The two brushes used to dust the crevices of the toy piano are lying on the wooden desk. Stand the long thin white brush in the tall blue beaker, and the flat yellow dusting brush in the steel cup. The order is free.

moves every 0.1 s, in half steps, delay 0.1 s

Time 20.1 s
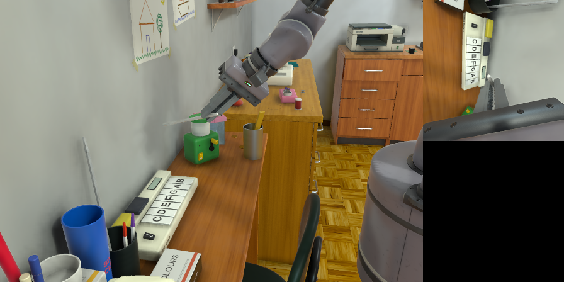C523 R493570455432570523427434484007e588464421

R461446442470522505500
R464446442470520505500
R465446439467520505500
R465446437464518504500
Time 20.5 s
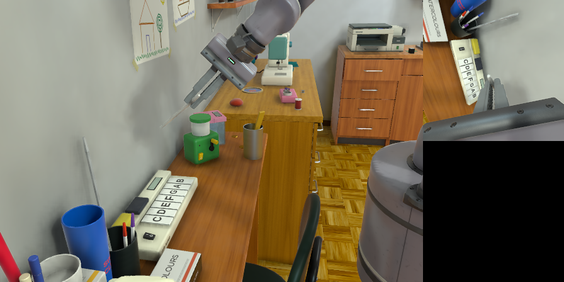C523 R486560445433572519428431509007e592462415

R462448436466516503500
R464448438466516503500
R466450441466516503500
R465450444465516502500
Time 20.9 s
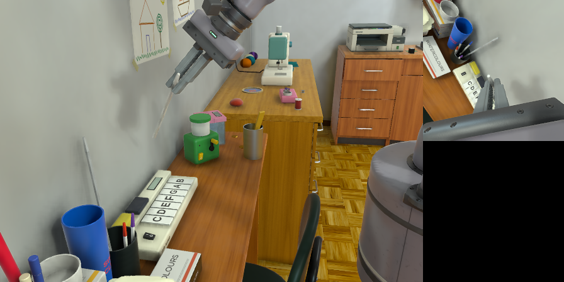C523 R477547430433574509434436539007e594462413

R463452445465516502500
R462454443465514502500
R463456445464514500500
R462458446464514500500
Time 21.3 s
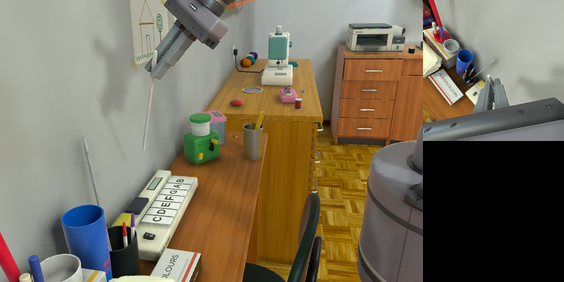C523 R470536418433574497441449563007e592462412

R460462447464514500500
R459466446464512500500
R459470446464512500500
R456474448463512498500
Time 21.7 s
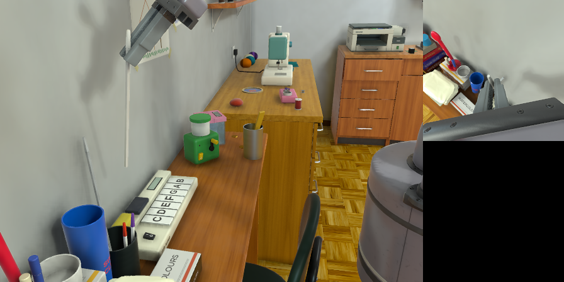C523 R461528406433573485448469580007e586464411

R454478449463512498500
R456486452467510498500
R463490459473508499500
R474494472480506499500
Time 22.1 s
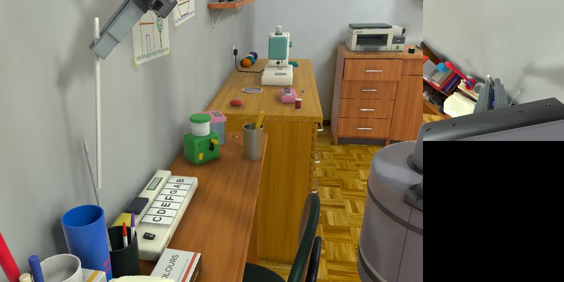C523 R452524395434569472455492589007e578467411

R483498485488504501500
R491502494494502502500
hold
hold
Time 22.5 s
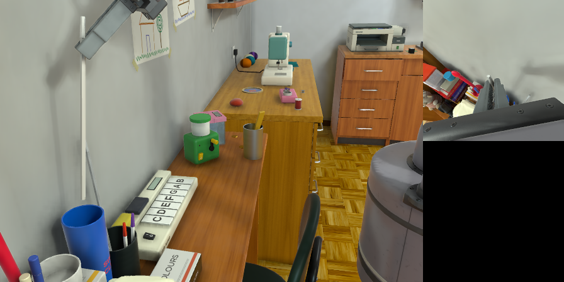C523 R449523392433567468457500590007e574469411

hold
R498510501
R497522499
R497540499
R499558498
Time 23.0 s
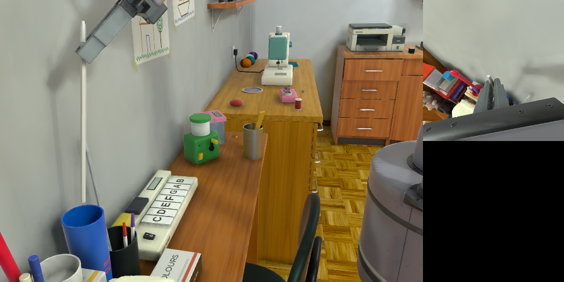C523 R449525392433567468457500590007e574469411

R497574499
R497584499
R496588498
R496588498
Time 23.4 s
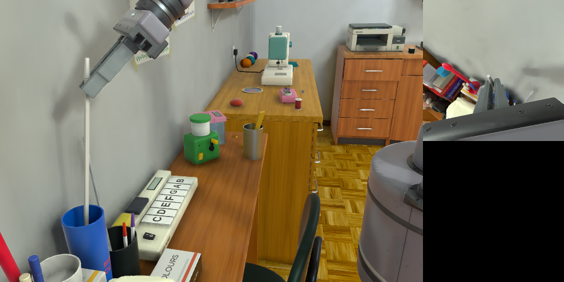C523 R448540391433567468457500590007e570471411

R497586499
R497586499
R497588499
R496586498
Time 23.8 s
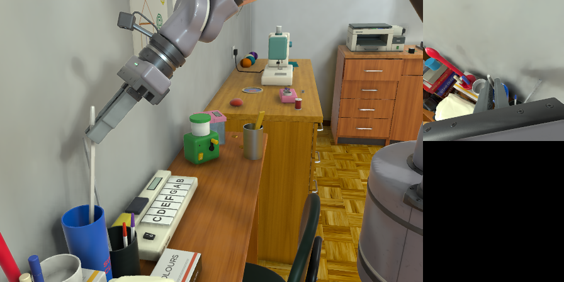C523 R448557391433567468457500590007e563476411

R498578497500502500500
R499566498
R500550500
R498534501
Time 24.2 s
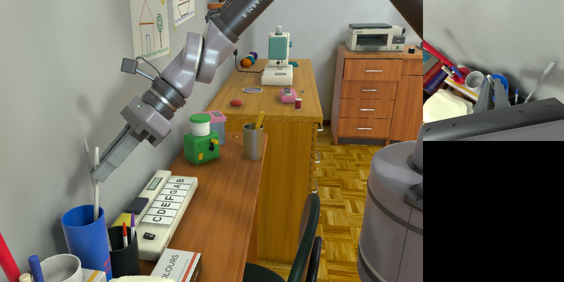C523 R447577391433567469458500591007e556482411

R499518498
R499508498
R500504500
hold
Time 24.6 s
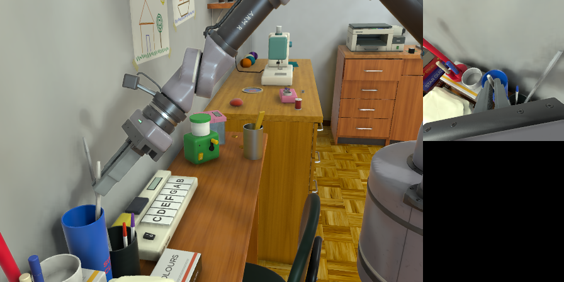C523 R447582391432567469458500591007e553484411

hold
hold
R500500500500500500533
hold
hold
